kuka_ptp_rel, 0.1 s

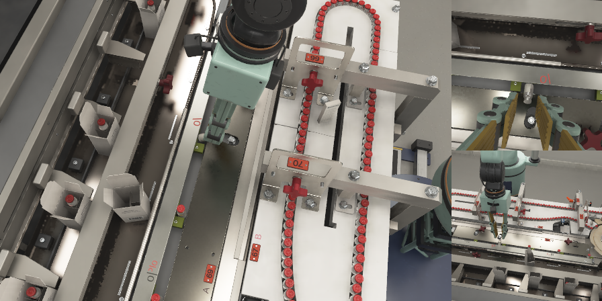R joints -9 30 124 6 15 5, 690 110 45, 17 5 -98, -3 -100 -6, 30. Torso joints 145. Camera 610 474 709, 7 -43 -90, -98 -22 3

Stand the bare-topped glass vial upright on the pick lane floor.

PTP_REL {A1 0.03, A2 -0.04, A3 0.04, A4 0.04, A5 -0.02, A6 -0.06}
